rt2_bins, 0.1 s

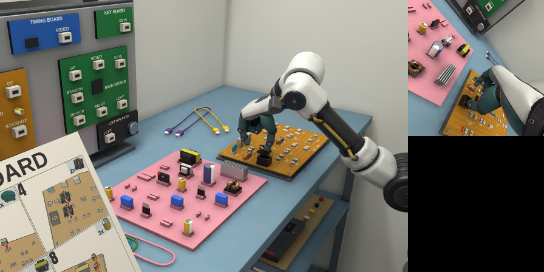R 469 -350 73, -7 -19 -98, 93 -37 0, 23, tips 15 21 124, 15 73 126, 7 44 73, -10 39 63, -22 39 57. Base. Camera 420 589 489, 17 -90 -40, -98 -20 3

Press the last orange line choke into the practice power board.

0 133 145 128 141 123 128 194 128 128 128 128 128 128 128 128 128 128 128 128 128 128 129 128 128 128
